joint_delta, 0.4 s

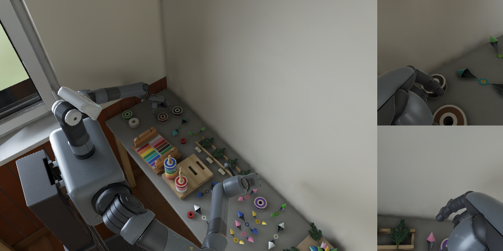R joints 38 61 -64 105 29 -43 91, 617 -167 196, 6 38 -92, 98 -21 -3, 48, tips 17 2 124, 27 90 125, 6 43 74, -13 40 67. L joints 9 56 -20 63 101 -39 -27, 520 499 46, 0 -36 -93, -100 0 0, 48, tips 16 -2 124, 28 -90 125, 6 -44 75, -13 -40 66. Torso joints 795. Camera 67 -662 1479, 30 55 -78, 88 -48 -1

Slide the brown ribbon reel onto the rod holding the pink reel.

R500500500500500500500501t500500500i500501500m500500500r500500500 L525462505436505491449493t501495500i500503500m500500500r500500499
